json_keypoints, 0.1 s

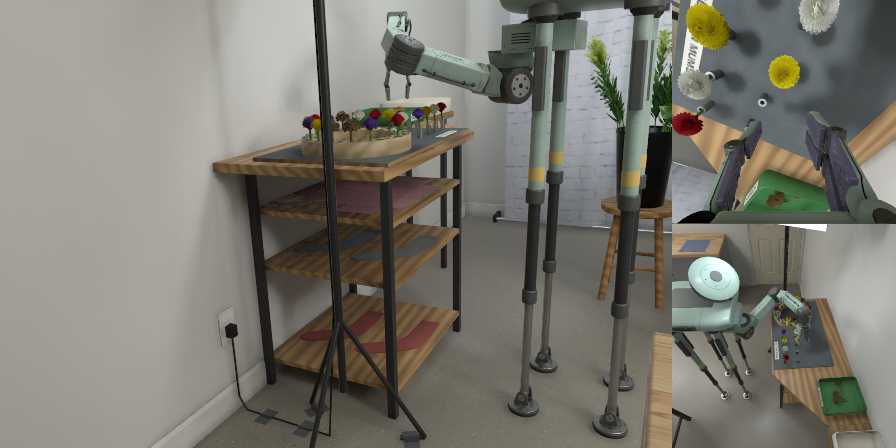R 645 -85 1001, 9 -14 -99, 86 52 1, 56. Base. Camera -249 1802 1130, 51 -81 -28, -85 -52 -6
{"arm": {"points": [634.3, -68.6, 1119.2, 612.5, -104.7, 1000.6, 677.7, -65.4, 1001.1]}, "base": [0.0, 0.0, 0.000]}

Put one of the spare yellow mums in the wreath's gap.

{"arm": {"points": [615.3, -32.7, 1117.1, 588.6, -62.7, 997.7, 655.5, -26.3, 998.0]}}
